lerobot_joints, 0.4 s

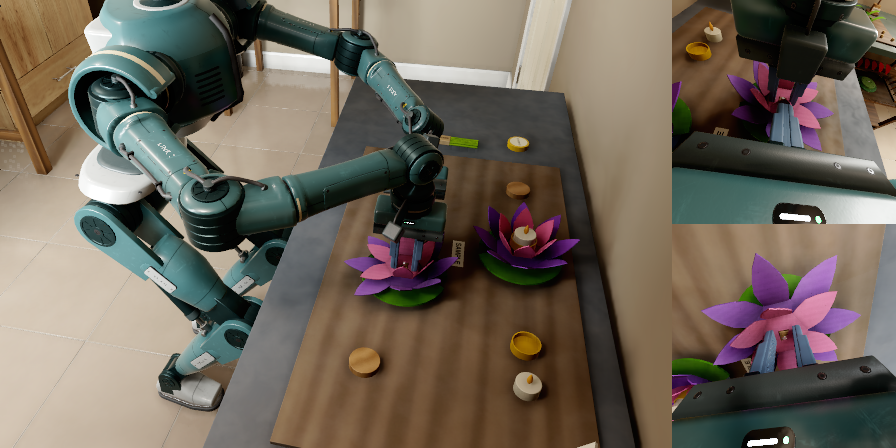R joints 84 43 -83 81 -94 93 127, 536 -256 799, -1 0 -100, -100 -2 1, 24. L joints 77 2 -86 59 -58 40 -54, 533 -205 826, 2 -87 -50, -100 -2 -1, 0. Torso joints 244. Base. Camera 581 -957 1472, -17 74 -65, 97 22 -1
{"right_j1.pos": 84.1, "right_j2.pos": 42.8, "right_j3.pos": -83.0, "right_j4.pos": 81.1, "right_j5.pos": -94.3, "right_j6.pos": 92.8, "right_j7.pos": 126.7, "right_grip.pos": 22, "left_j1.pos": 77.2, "left_j2.pos": 1.5, "left_j3.pos": -86.0, "left_j4.pos": 59.3, "left_j5.pos": -58.5, "left_j6.pos": 39.6, "left_j7.pos": -54.1, "left_grip.pos": 0, "t1.pos": 244.1, "forward.pos": 0.0, "left.pos": 0.0, "turn_left.pos": 0.0}

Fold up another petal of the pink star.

{"right_j1.pos": 81.8, "right_j2.pos": 45.5, "right_j3.pos": -80.0, "right_j4.pos": 80.0, "right_j5.pos": -89.5, "right_j6.pos": 89.5, "right_j7.pos": 122.6, "right_grip.pos": 22, "left_j1.pos": 75.6, "left_j2.pos": -4.9, "left_j3.pos": -85.3, "left_j4.pos": 51.3, "left_j5.pos": -58.4, "left_j6.pos": 39.9, "left_j7.pos": -56.9, "left_grip.pos": 0, "t1.pos": 243.8, "forward.pos": 0.0, "left.pos": -0.1, "turn_left.pos": 0.0}
